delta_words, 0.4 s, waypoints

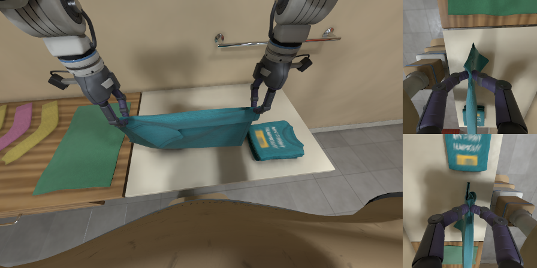R 163 298 284, 0 100 -3, 12 -3 -99, 0, tips 0 -10 144, 0 7 144. L -215 297 238, 0 100 -4, -13 4 99, 0, tips 0 9 144, 0 -7 144. Base. Head -7 57. Camera 1381, 0 84 54, 100 0 0

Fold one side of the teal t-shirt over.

R up 30 near 30 tipaway 2 close 1t500520489i500470481 L up 30 near 30 tipaway 2 cw 1 close 1t500479488i500530481 B500500500
